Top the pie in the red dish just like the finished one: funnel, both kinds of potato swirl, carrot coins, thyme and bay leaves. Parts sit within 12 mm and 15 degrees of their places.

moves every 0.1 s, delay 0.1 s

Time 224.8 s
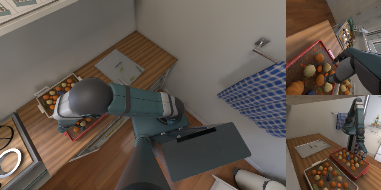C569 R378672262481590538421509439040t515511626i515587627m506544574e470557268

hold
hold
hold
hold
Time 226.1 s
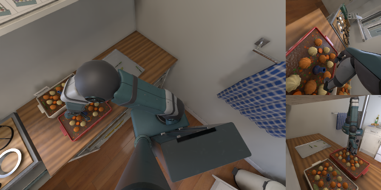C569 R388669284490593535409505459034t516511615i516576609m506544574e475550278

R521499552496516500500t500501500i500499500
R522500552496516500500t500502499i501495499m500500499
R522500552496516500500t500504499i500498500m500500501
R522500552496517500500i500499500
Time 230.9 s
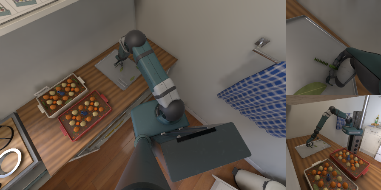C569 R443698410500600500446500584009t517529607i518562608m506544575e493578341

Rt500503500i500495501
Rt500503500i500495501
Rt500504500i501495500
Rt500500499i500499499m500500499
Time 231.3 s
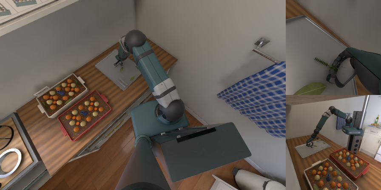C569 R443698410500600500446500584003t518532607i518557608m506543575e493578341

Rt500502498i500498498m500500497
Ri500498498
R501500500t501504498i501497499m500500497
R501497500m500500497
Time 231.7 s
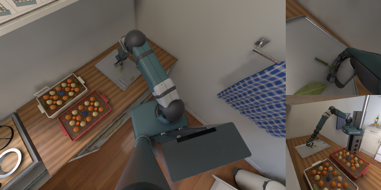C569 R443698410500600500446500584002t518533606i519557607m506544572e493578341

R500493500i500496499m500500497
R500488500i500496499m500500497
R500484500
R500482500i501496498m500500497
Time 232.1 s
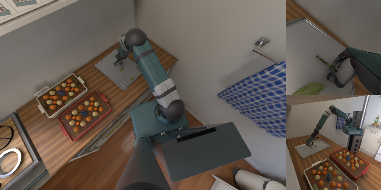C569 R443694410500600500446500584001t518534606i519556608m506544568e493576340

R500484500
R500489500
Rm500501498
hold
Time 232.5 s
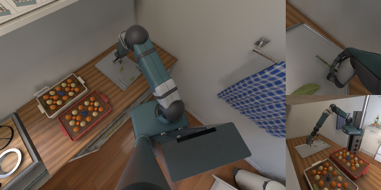C569 R443689410500600500446500584000t519534606i519556608m506544566e494571338

hold
hold
R500489501
R500476500
R500463498
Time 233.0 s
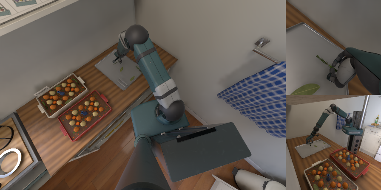C569 R443687410500600500446500584001t519534606i519556608m506545564e495570337

R497456495500498499500t499502500
R489460483500495498500
R481471469500491497500
R476484460500488496500
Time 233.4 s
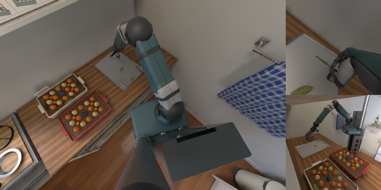C569 R441671407501600500443501582001t518534606i519556608m506545564e497560331

R473495455500486495500t500503499i501495498
R471500453500486495500
R471501452500485496500
R471500452500485496500
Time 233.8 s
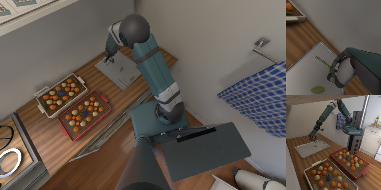C569 R431667389507600501428504569001t518534607i519555608m506545564e494554322

R471500452500485496500
R471500452500485496500
R471500451500484496500
R471500451501484496500
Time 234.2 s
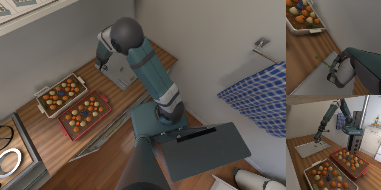C569 R419667369513599504415509551001t518534607i519555608m506545564e489552314

R471500452501484496500
R471500451501484496500
R471500451501484496500
R472500450501484497500
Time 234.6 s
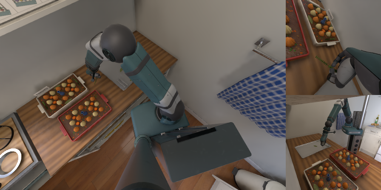C569 R408667349517598510405514530001t518534607i519555608m506545564e483551306

R472500451501485497500
R472500451501485497500
R473500451501484497500
R473500450502484497500
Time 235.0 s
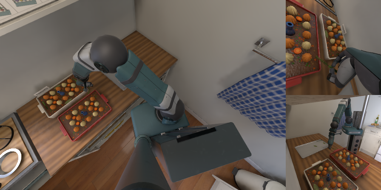C569 R396667329519597516402518507001t518534607i519555608m506545564e477553297

R472500451502484497500
R472500451502485497500
R473500451502485497500
R474500451502485497500
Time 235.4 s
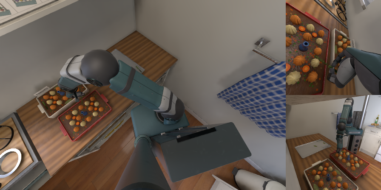C569 R384667309519595524404523484001t518534607i519555608m506545564e471557289

R474500451502485498500
R473500451502486498500
R473500451502486498500
R474500451502486498500
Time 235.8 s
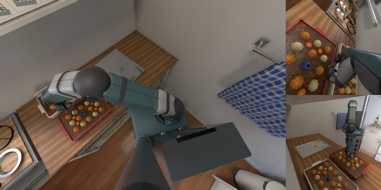C569 R373667289517594531411528464001t518534607i519555608m506545564e464564280

R474501451502486498500
R475507453502487498500
R477514458502488498500
R484524470501492499500
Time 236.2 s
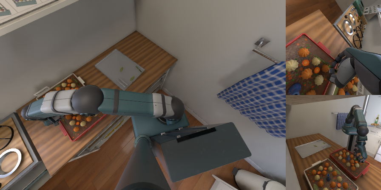C569 R361668269514592537421533448001t518534607i519555608m506545564e457577271

R491531483500496500500
R497529493
R500523498
R500516499
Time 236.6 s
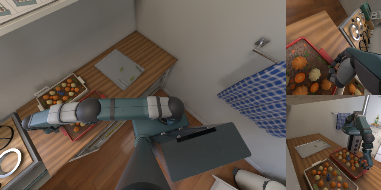C569 R357679260512591539426535442001t518534607i519555608m506545564e453591267

R500512500
R500507500
Rt500503499i500497497
Rt500501500i500499499
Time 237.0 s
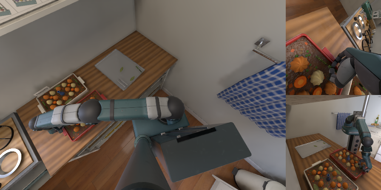C569 R357685260512591539426534442001t518534607i519555608m506545564e452594267

R501500500500499500500t500499500i500501500
Rt500496501i500503500
R500499500500500500500t500494501i500505500
Rt500496500i499507500m500499504
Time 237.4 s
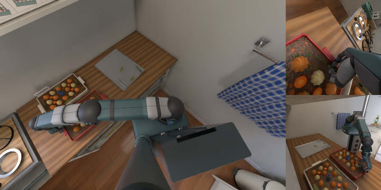C569 R357685260511591540426534442003t518532607i519556608m506545564e452594267

Rt500500499m500500506
Rt500502499m500500506
Rm500500506
hold
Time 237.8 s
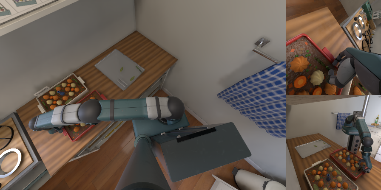C569 R357685260511591539426534442009t518530607i518563608m506544570e452594267

hold
R500489500
R502477501m500500501
R509467508500502500500
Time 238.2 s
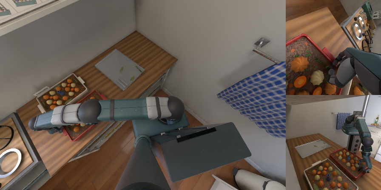C569 R357683260511591539426534442008t518530607i518563608m506544574e452593267

R517465516499505500500t499494500i499506500
R528473525498508500500t497483504i497517502
R537487532498510500500t497481512i497524515
R540496535498511500500t498480516i498518516
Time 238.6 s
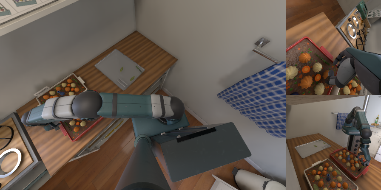C569 R364670266513592537422533447018t517524608i517570609m506544574e458576270

R541499536498512500500t501487512
R541499536498512500500t502492506i501504503
R541499536498513500500t500498502
R541500537498513500500t499499500
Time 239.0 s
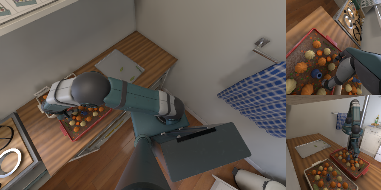C569 R381669281518593532414531460049t516503624i515590625m506544574e467560277

R540500537498513500500
R540500538498514500500
R541500538498515500500
R541500538498515500500
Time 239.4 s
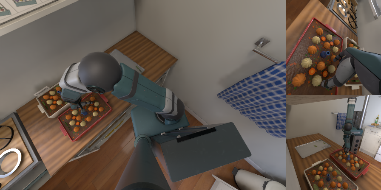C569 R399669296523594525407529477050t515502624i515592625m506544574e476550284

R541499538498515500500
R541499538498515500500
R541500538498516501500
R542500539498517501500
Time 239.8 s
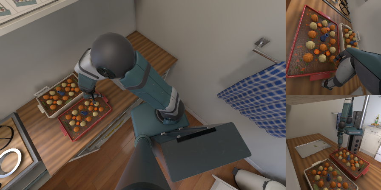C569 R416669311527595516404527498050t515502624i515592625m506544574e485544290

R542500539498517501500
R542500539498518501500
R541500538498518501500
R541499537499518501500
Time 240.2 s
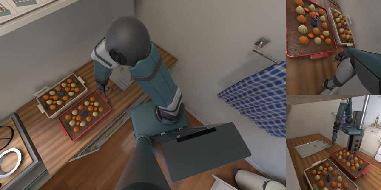C569 R434669326527596506406525522050t515502624i515592625m506544574e494540296

R541500537499517501500
R540500537499518501500
R539500537499518501500
R539500536499518501500
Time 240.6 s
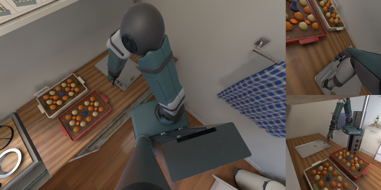C569 R450669340525597496415524546050t515502624i515592625m506544574e501538302

R540499535499518502500
R540499535500518502500
R540500535500518502500
R540500536500518501500
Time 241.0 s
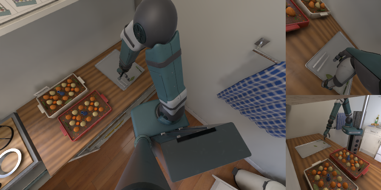C569 R466669354521597488430523567050t515502624i515592625m506544574e508537307

R541500535499517501500
R541500535500518502500
R542500535500518502500
R542503536500517502500
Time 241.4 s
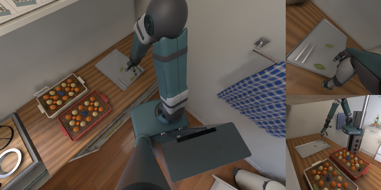C569 R482669367514597482450522584050t515502624i515592625m506544574e515538312

R540508534500516502500
R531518526500512501500
R520525516500507501500
R510524508501503500500
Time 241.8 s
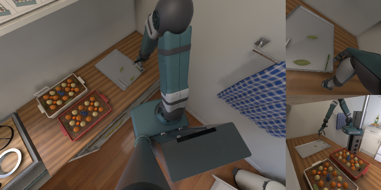C569 R496673380507598479470522593050t515502624i515592625m506544574e520541320

R505518503
R502510501
R501504501500500500500
hold
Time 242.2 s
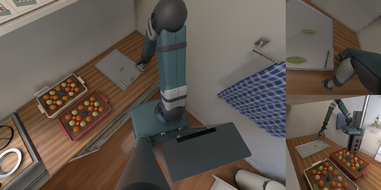C569 R499681382506598480472521594050t515502624i515592625m506544574e519546327

hold
hold
R502507496
R504514494
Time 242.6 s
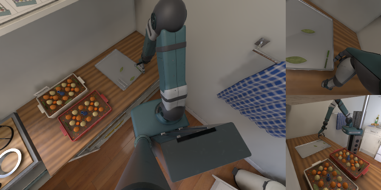C569 R499681382506598480472521594050t515502624i515592625m506544574e519546327

R503517495
R501516498
R501513499
R500510499
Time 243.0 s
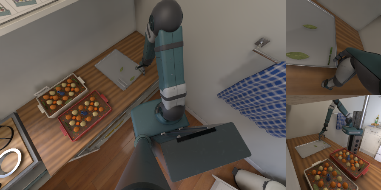C569 R500688380506598480472521594050t515502624i515592625m506544574e519550331

R497506496
R493502493500498500500
R491500492500497500500
R491500492500497500500
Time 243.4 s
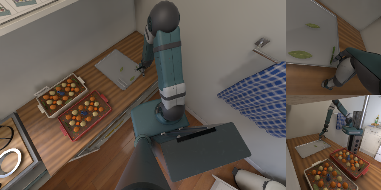C569 R498690378506598480471521593050t515502624i515592625m506544574e517551332

R491500493500497500500
R490500493500497500500
R490500493500497500500
R490500494500497500500
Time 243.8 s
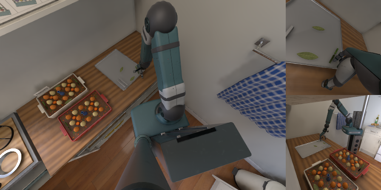C569 R495691375507598480467521592050t515502624i515592625m506544574e515551331

R489500496500497500500
R489499497500498500500
R493499498
R497496499t500495500i500505500
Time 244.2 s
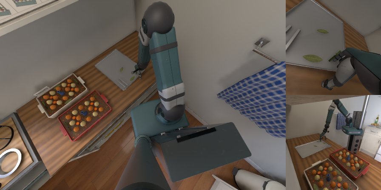C569 R490690374508598480463521591050t515502624i515592625m506544574e513551330

R499487500t500487499i500512499
R499479503501502501500t500487499i500512499
R496480509504507505500
R493486516506511508500
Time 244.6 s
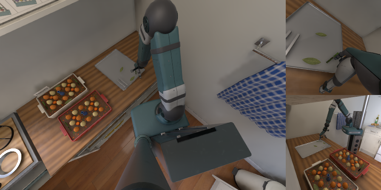C569 R490684375506598482465519592069t515490623i515604624m506544574e514547327

R491494520506513510500
R491498520506513511500
R493500518506511510500
R494500515505509509500
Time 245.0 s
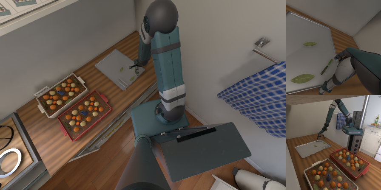C569 R485682383488599491481507598071t515488623i515605624m506544574e514547327

R496501511504507507500
R498501507503505505500
R499500503
hold
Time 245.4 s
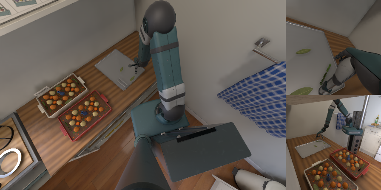C569 R483682388479598497490501599071t515488623i515605624m506544574e513550329

R500500500
hold
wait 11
R500509502
R499518503500499499500
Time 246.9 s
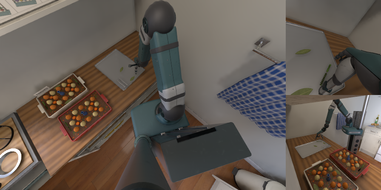C569 R483682388479598497490500599071t515488623i515605624m506544574e513550329

R499521503
R500519502
R501515500
R500512500
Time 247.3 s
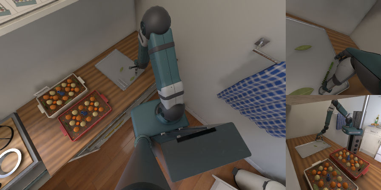C569 R483690389480598497489501599071t515488623i515605624m506544574e511556335

R500507500
hold
hold
Rt500510501i500491501
hold
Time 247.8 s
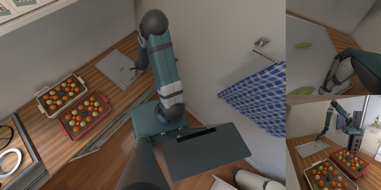C569 R483693389480598497489500599071t515488623i515605624m506544574e510558337

Rt500508501i500492501
Rt500501500i500498500
Rt500505501i500494501m500500499
Rt500508501i500492501m500500497
R500498500
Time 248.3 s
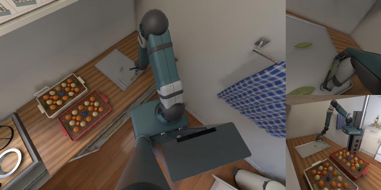C569 R483693389480598497489500599059t515496624i515596625m506544574e510558337

R500494500t500509501i500492501m500500497
R500490500t500508501m500500497
R500486500m500500497
R500484500m500500497
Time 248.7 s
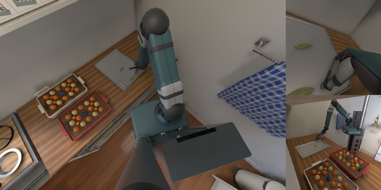C569 R483691389480598497489500599056t515498624i515595625m506544570e511557335

R500482500
R500486500m500500497
R500493500
hold
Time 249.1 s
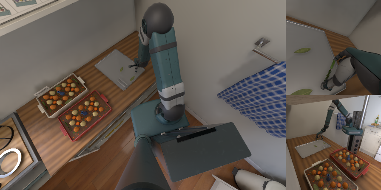C569 R483684389480598497489500599056t515498624i515594625m506544567e513552331

hold
hold
hold
R500490500
R499478499
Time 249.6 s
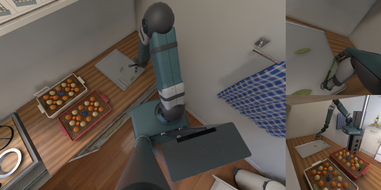C569 R483683389480598497489501599056t515498624i515594625m506544565e513551331

R496466494500499500500
R490462488500498501500
R479471477500495501500
R471484467500493502500
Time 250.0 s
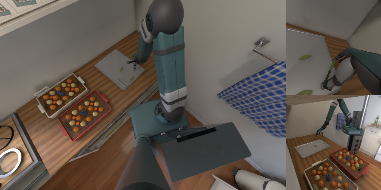C569 R480669385479598497487500599056t515498624i515594625m506544565e515543321

R466494462499492503500
R464498460499491503500
R464500459499491503500
R463500459499490503500
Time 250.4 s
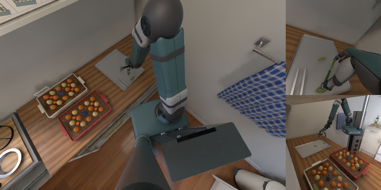C569 R466667369476597494474500597056t515498624i515594625m506544565e512538312

R463501459499490503500
R463501459499490503500
R463500458498490503500
R463500458498490503500
